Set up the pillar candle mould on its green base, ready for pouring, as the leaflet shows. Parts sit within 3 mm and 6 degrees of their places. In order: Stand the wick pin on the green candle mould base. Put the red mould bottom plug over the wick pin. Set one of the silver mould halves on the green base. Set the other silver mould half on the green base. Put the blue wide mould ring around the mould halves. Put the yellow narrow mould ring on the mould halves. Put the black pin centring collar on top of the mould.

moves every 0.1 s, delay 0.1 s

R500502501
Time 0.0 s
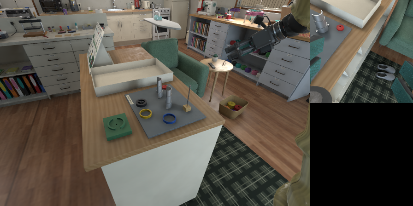C536 R585554412446564554576509565112e543464309

hold
R499502502500500501500
R497502504500501503500
R496503505499502505500
R494503506499503506500
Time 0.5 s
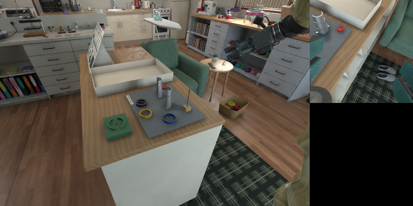C536 R584554412444563555576512564112e545464309

R493503507499503508500
R491503508499503510500e514490482
R489503510499504512500e516490481
R488503510499505514500e517491481
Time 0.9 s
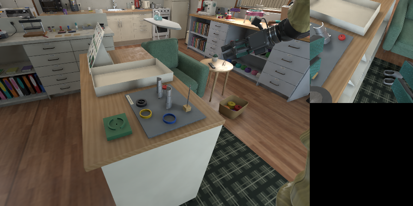C536 R581555415439556557577523560112e550464310

R486502511499506516500e518491482
R485500512498506518500e520491482
R484499512497506520500e523492482
R484498512497506521500e525492481
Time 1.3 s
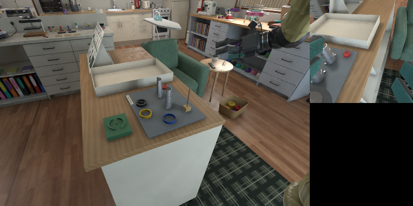C536 R574555420432541561573544552112e558465310

R484496513496506523500e526493481
R484495513495507525500e528493481
R484493513495507526500e530494481
R485490512495506528500e532495480
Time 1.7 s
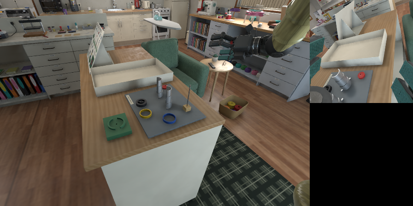C536 R567552425428519566557571541112e570466311

R486488512494505530500e533496480
R487487511493505531500e534497479
R488485510492504533500
R491483509492503534500
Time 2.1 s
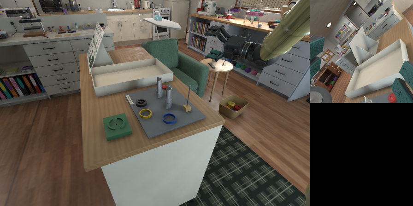C536 R560546429430493571520593529112e584469310

R493482509492503535500
R495481508491502536500
R498480507491501538500
R501479505491500539500
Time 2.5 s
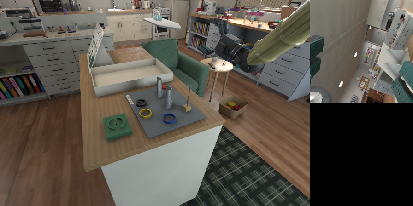C536 R558537433444468577468593516112e599474310

R503480504491499539500
R505481502491498540500e540508476
R507482502491496542500e540510476
R510485501491496545500e540512476
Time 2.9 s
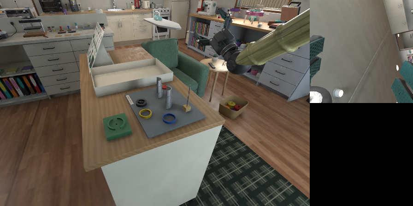C536 R559528433469451581419558504112e615482308

R512489501491496545500e538513476
R511493501491495544500e535513477
R510499500490495543500e532512477
R509505500490496542500e528510478
